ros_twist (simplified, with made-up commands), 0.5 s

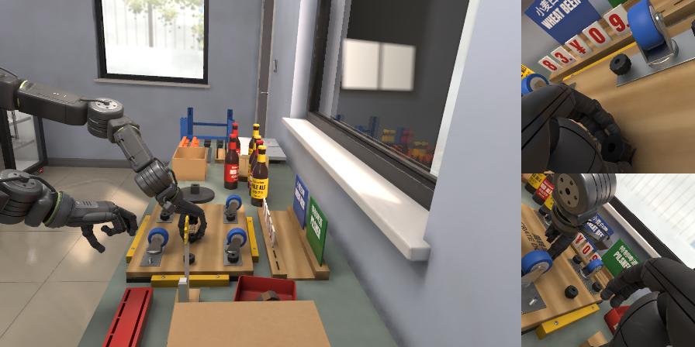R 492 -171 155, 33 19 -93, 80 46 38, 50, tips 13 8 105, 20 70 105, 6 71 105, -8 34 55, -18 33 50. L 631 31 50, 0 0 -100, -86 -51 0, 25, tips 13 -19 105, 20 -57 105, 5 -57 105, -9 -34 55, -18 -33 50. Base. Camera 690 -822 519, 13 94 -31, 99 -11 6

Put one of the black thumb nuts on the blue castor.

right_twist: {linear: {x: 0.000, y: 0.000, z: 0.000}, angular: {x: 0.00, y: 0.00, z: 0.00}}
right_gripper: {position: 0.050}
right_thumb: {thumb_x: 0.000, thumb_y: 0.000, thumb_z: 0.000}
right_index: {index_x: 0.000, index_y: 0.000, index_z: 0.000}
right_middle: {middle_x: 0.000, middle_y: 0.000, middle_z: 0.000}
right_ring: {ring_x: 0.000, ring_y: 0.000, ring_z: 0.000}
right_little: {little_x: 0.000, little_y: 0.000, little_z: 0.000}
left_twist: {linear: {x: -0.018, y: -0.001, z: 0.045}, angular: {x: 0.00, y: 0.00, z: 0.05}}
left_gripper: {position: 0.005}
left_thumb: {thumb_x: 0.002, thumb_y: -0.031, thumb_z: -0.009}
left_index: {index_x: -0.001, index_y: 0.015, index_z: -0.003}
left_middle: {middle_x: 0.000, middle_y: 0.014, middle_z: -0.005}
left_ring: {ring_x: 0.000, ring_y: 0.000, ring_z: -0.004}
left_little: {little_x: 0.000, little_y: 0.000, little_z: -0.004}
cmd_vel: {linear: {x: 0.000, y: 0.000}, angular: {z: 0.000}}
